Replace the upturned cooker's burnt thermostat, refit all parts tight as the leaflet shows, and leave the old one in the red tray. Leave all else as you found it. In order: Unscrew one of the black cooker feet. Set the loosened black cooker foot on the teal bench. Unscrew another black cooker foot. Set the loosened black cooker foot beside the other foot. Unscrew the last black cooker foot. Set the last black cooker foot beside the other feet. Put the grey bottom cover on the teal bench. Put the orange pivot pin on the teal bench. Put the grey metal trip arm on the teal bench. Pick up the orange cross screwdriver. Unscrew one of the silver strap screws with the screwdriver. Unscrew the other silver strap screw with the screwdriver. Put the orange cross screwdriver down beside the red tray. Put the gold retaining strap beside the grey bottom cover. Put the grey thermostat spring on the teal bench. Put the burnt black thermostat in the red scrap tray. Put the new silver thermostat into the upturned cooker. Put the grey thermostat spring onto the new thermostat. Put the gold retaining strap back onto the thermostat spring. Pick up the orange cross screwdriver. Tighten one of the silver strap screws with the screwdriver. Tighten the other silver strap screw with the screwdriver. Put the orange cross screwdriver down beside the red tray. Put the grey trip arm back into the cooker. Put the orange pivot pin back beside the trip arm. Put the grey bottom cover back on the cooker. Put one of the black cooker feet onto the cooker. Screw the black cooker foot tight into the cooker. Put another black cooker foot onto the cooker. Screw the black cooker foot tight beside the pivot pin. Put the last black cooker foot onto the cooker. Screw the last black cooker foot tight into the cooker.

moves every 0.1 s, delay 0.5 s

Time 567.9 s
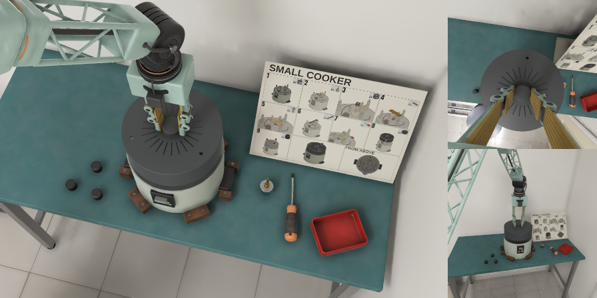C564 R469775399501600500597499477046e403621331

R460485534
R457494536
R456497536
R456499536
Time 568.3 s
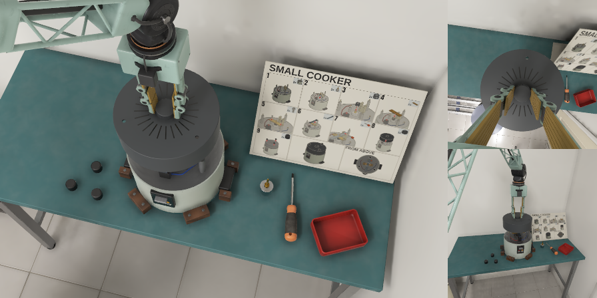C564 R466757401500600500597500477046e397615325

R456500536
R457503535
R458507535
R459516534
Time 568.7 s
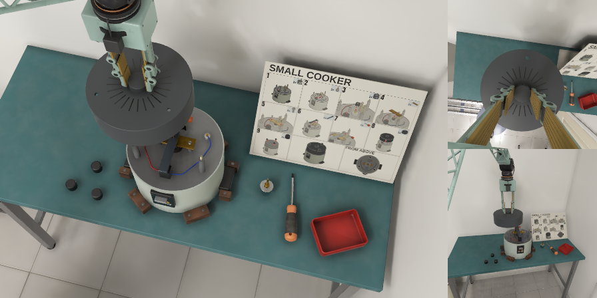C564 R449751415501600499597498477046e387613330

R461523532
R466532529
R470538525
R476544521
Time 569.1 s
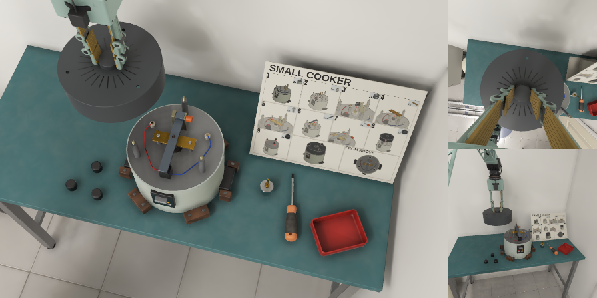C564 R430752430501600499597498477046e378614338

R480549517
R484552513
R487553510
R491554507
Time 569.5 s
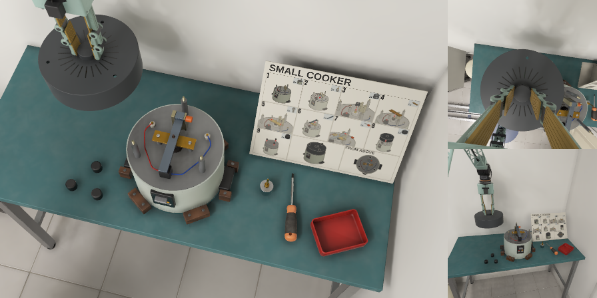C564 R415763443501600498597498477046e372620349

R494555506
R495555504
R497555503
R499553501
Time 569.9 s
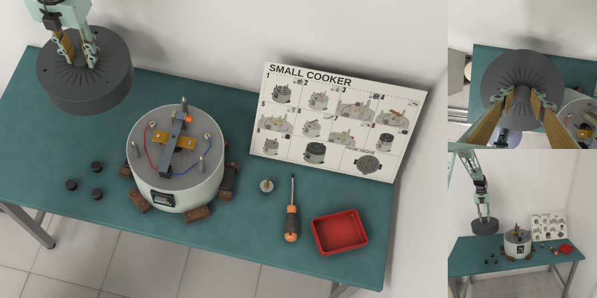C564 R406784451501600499597499477046e371629361

R500548500
R500534499
R501519499
R501506499
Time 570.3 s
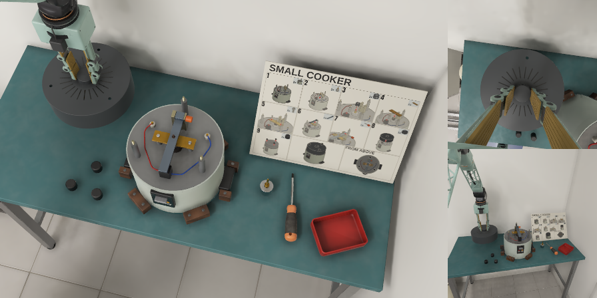C564 R403808453500600499597500477046e372641372

hold
hold
R500502500500500500514
hold
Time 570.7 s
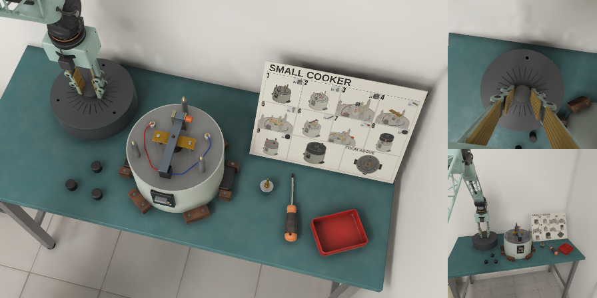C564 R403826454500600499597500477046e375653380

hold
hold
hold
hold
hold
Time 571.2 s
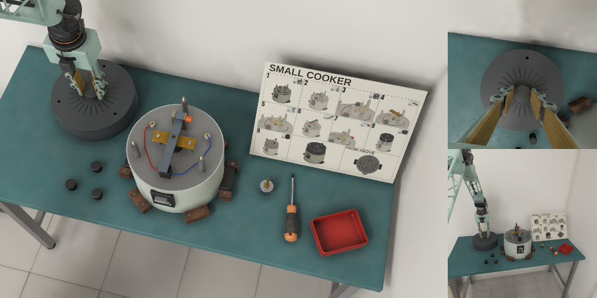C564 R403827453500600500597500477047e375654380

hold
R500490500
R501476499
R502459498
R505450498500500500469
R510447495
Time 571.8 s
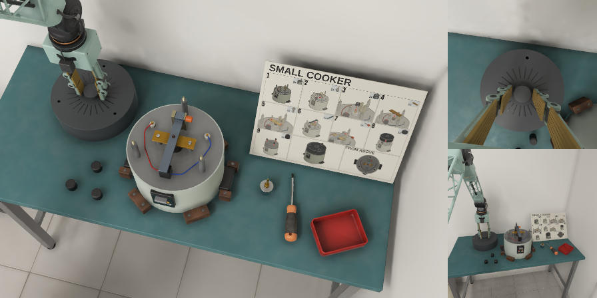C564 R403827454500600500597500477061e375654380

R516447491
R523450488499501500500
R530453485499504500500
R536460481499515501500
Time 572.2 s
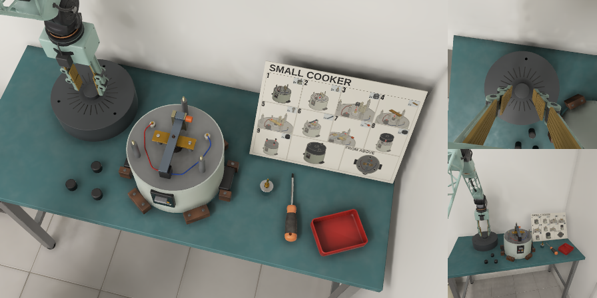C564 R403818453501600501597499477061e374648376

R540466478499527501500
R544471476499533501500
R547476475499534500500
R549482474498534500500
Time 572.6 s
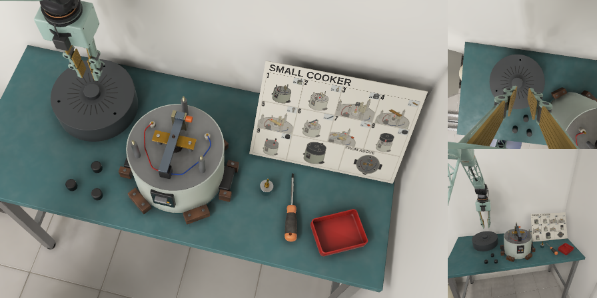C564 R409796450501600501597499477030e374635365

R550487474499533500500
R551490473499533499500
R551492472499533499500
R550495473499533499500
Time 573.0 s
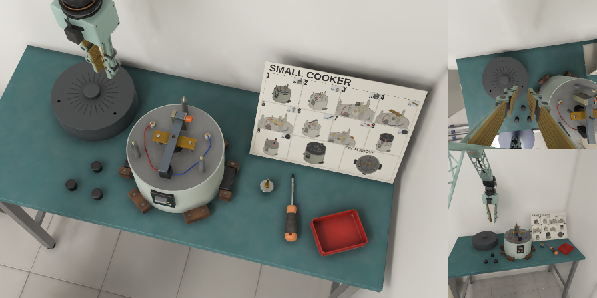C564 R425780441500600501584501446030e381627354

R551498473499533499500
R551501473499533499500
R549505474499531499500
R539513479500522499500
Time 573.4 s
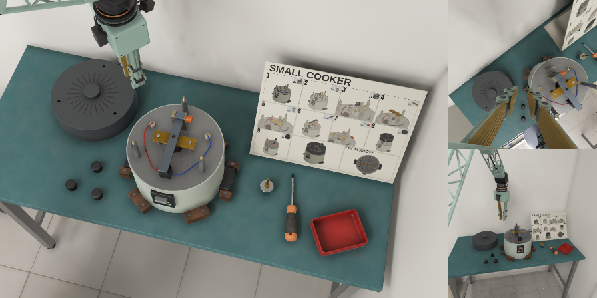C564 R447774430500600501548501412030e391626346

R527518486500513498500
R513515493
hold
R499499500
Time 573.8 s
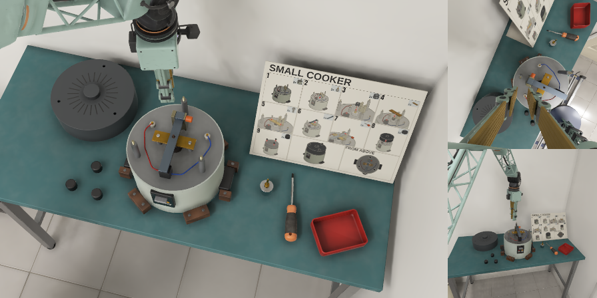C564 R468772418499600500500500400030e403628340

hold
hold
R500500500500500500500
hold
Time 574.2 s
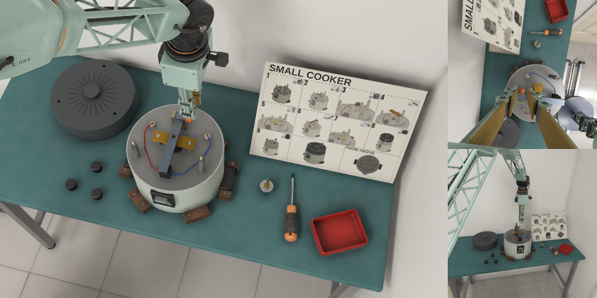C564 R481778411499600500477500403030e411632338

hold
R499504501
R499509501
R499516501
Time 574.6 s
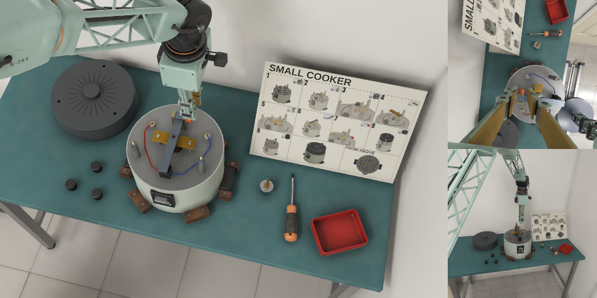C564 R481778411500600500478500403030e410632338

R500521500
R500523500
R500522500
R500516500
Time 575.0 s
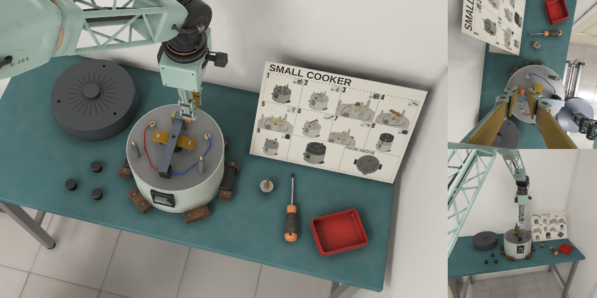C564 R480779411500600500477500403030e411632339

R500511500
hold
hold
hold
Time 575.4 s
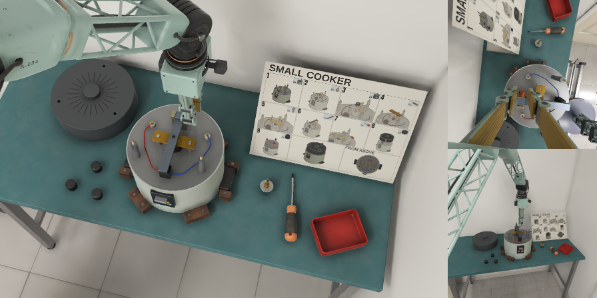C564 R480787411500600500478500403030e413636341

R500500500500500500470
hold
hold
hold
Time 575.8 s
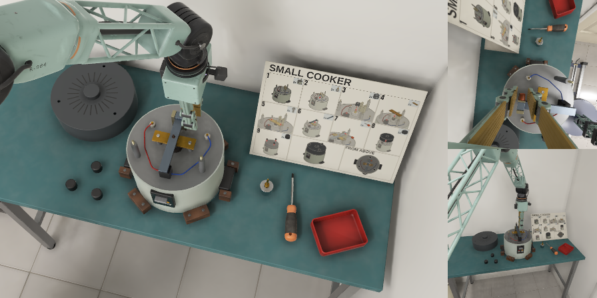C564 R480792411500600500478500403030e414638342

hold
hold
hold
hold
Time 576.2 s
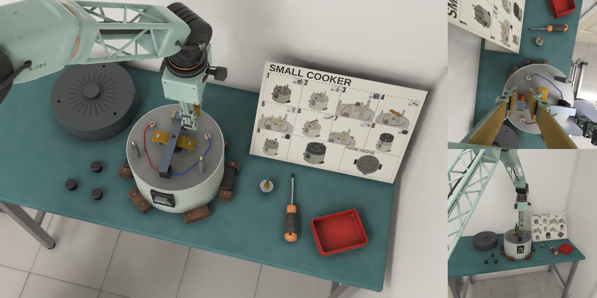C564 R480792411500600500478500403026e414638342

R506500499
R512500497
R516500497
R516501497
R516500496
R515500497
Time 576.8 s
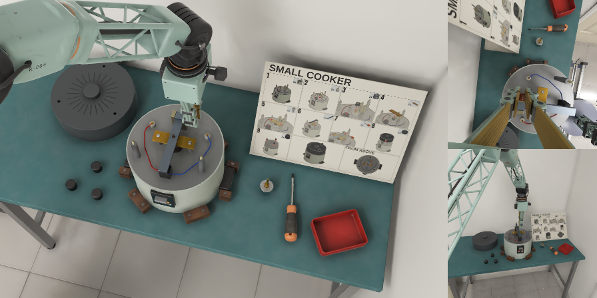C564 R480792411500600500478500403014e414638342

R509500498
hold
hold
R500500500
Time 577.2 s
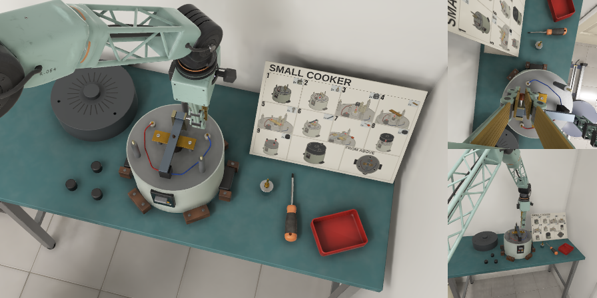C564 R486792410500600500478500403014e417640342

R500496500
R500477500
R498456500500501500500
R486450499500506500500
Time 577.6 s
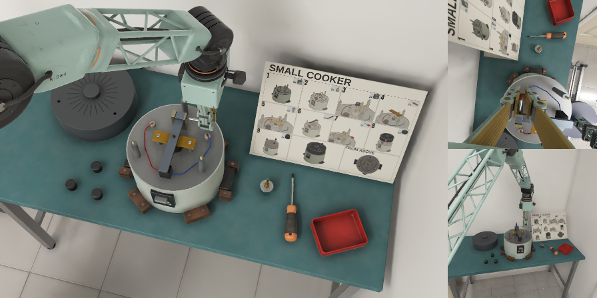C564 R490792409500600500477500403014e420642341

R472462498499513500500
R458477497499518501500
R449485495499520501500
R445494495499521502500
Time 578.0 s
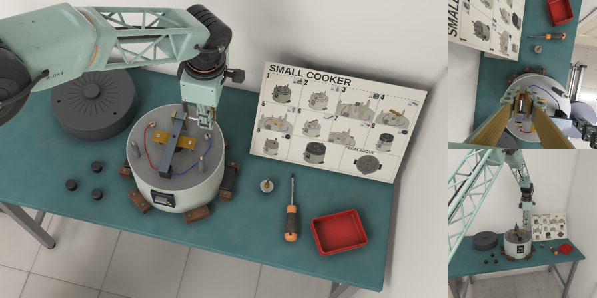C564 R490789409500600500478500403014e418640340

R444498495499522502500
R445503496499522502500
R445504496499522502500
R445507496500522502500
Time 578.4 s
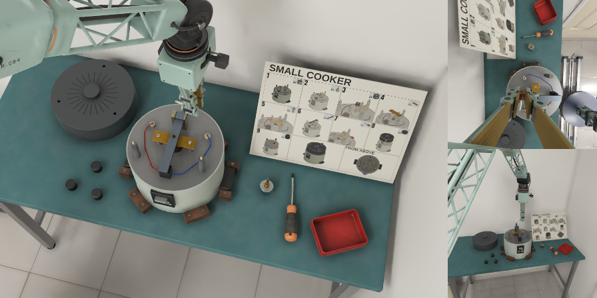C564 R480772409502600501461501408014e408627335

R445510495500522502500
R446513495500522502500
R447516496500522503500
R449520496500521503500
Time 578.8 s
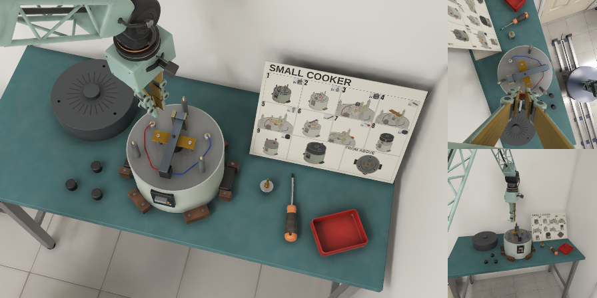C564 R456770407502600501434502425014e393617332

R451525496500521502500
R454531496500522502500
R457534497500522502500
R461539497500522502500
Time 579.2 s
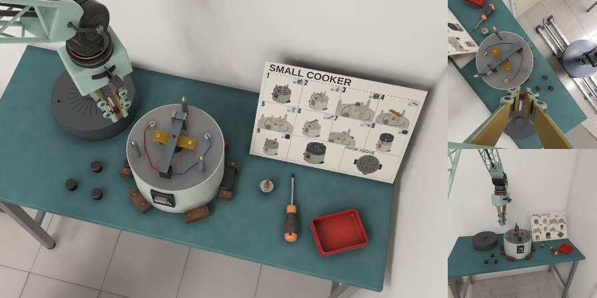C564 R433774405502600501413502450014e382611332

R465542497500521501500
R470546498501520501500
R474549498501518501500
R480551498501512501500
